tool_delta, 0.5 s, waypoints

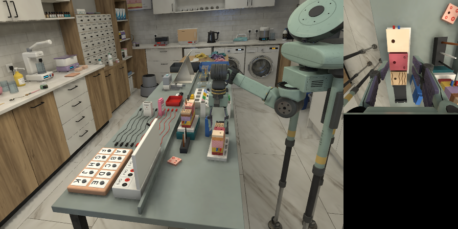R 190 484 999, 0 100 -1, -96 0 28, 56. Base. Camera 631, -2 39 92, 100 6 0

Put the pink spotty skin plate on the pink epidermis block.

R568590508500499521500
